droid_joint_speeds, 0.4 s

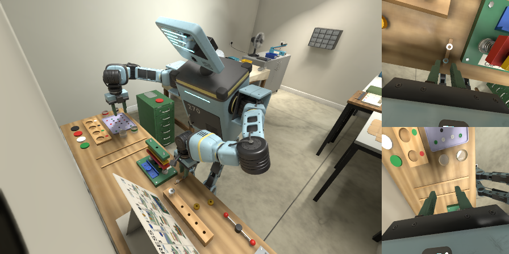R joints 108 68 -72 118 96 -104 -34, 414 -343 221, -1 -1 -100, -99 11 1, 46. L joints 116 34 -113 126 -101 72 -93, 360 124 52, 1 0 -100, -11 -99 0, 25. Torso joints 443. Base. Camera 804 539 761, -62 -54 -58, -68 73 5

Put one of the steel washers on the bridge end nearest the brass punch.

[0.00, 0.00, 0.00, 0.00, 0.00, 0.00, 0.00, 0.58, -0.12, -0.04, -0.06, -0.05, -0.15, -0.05, 0.04, 0.77, 0.000, 0.000, 0.000, 0.000]
